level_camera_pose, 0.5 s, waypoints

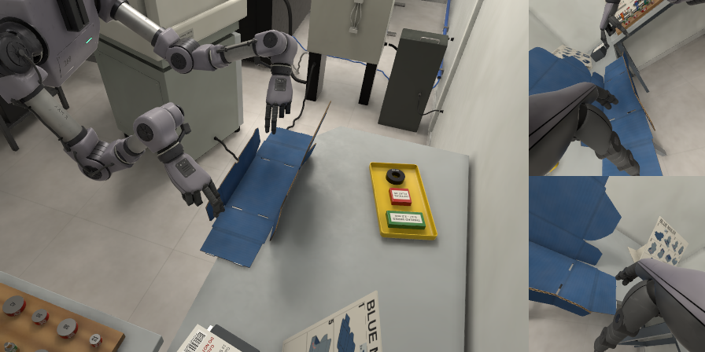R -152 778 681, 5 100 -3, 77 -6 -63, 96, tips 15 -12 123, 26 106 124, 5 106 126, -11 40 66, -27 38 59. L 35 789 1039, 0 100 -2, 13 2 99, 96, tips 15 12 123, 26 -105 124, 5 -106 126, -11 -40 66, -27 -38 60. Base. Camera 1695, 1 71 70, 100 -1 0
R462694420505600497577494437096t500500500i500500500m500500500r500500500l500500500 L509697510500600498513502599096t500500500i500500500m500500500r500500500l500500500 B500500500

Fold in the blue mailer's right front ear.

Lt501500500r500501500 B531519371
